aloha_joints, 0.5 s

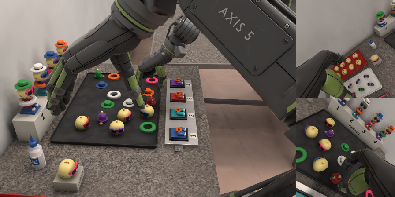R joints 83 44 -101 123 39 -76 89, 450 -131 68, -1 0 -100, 100 0 -1, 33, tips 15 23 124, 24 71 125, 6 71 125, -10 40 66, -21 39 60. L joints 87 63 -59 108 72 -90 40, 498 308 302, 0 0 -100, -100 0 0, 96, tips 15 12 123, 21 -106 124, 4 -106 125, -13 -107 122, -28 -104 102. Torso joints 401. Base. Camera 398 653 530, 7 -84 -54, -100 -8 0
[1.525, 1.107, -1.036, 1.882, 1.264, -1.565, 0.695, 1.00, 0.015, 0.012, 0.123, 0.021, -0.106, 0.124, 0.004, -0.106, 0.125, -0.013, -0.107, 0.122, -0.028, -0.104, 0.102, 1.444, 0.771, -1.771, 2.146, 0.679, -1.320, 1.551, 0.34, 0.015, 0.023, 0.124, 0.024, 0.071, 0.125, 0.006, 0.071, 0.125, -0.010, 0.040, 0.066, -0.021, 0.039, 0.060, 0.401, 0.000, 0.000, 0.000]

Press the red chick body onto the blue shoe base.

[1.521, 1.109, -1.038, 1.885, 1.262, -1.561, 0.697, 1.00, 0.015, 0.012, 0.123, 0.021, -0.106, 0.124, 0.004, -0.106, 0.125, -0.013, -0.107, 0.122, -0.028, -0.104, 0.102, 1.372, 0.753, -1.824, 2.095, 0.576, -1.265, 1.591, 0.26, 0.015, 0.027, 0.125, 0.024, 0.067, 0.126, 0.006, 0.066, 0.125, -0.010, 0.041, 0.066, -0.021, 0.039, 0.059, 0.403, 0.000, 0.000, 0.000]
